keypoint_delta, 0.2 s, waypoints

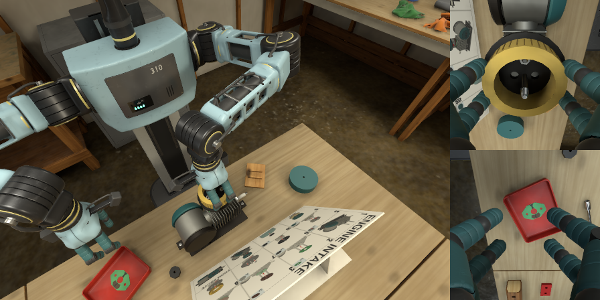R -310 507 150, 0 100 0, 54 0 -84, 41, tips 18 -29 131, 19 29 131, -19 28 131, -19 -29 131. L -65 519 268, 0 100 0, -54 0 84, 67, tips 19 41 127, 19 -42 128, -19 -42 129, -19 42 130. Base. Camera 723, -5 79 61, 100 7 0

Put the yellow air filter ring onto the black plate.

R500500500497500504502500496t500500500i500500500m500500500r500500500 L500500500498500504502500496t500502503i500498503m500498503r500502502 B500500500
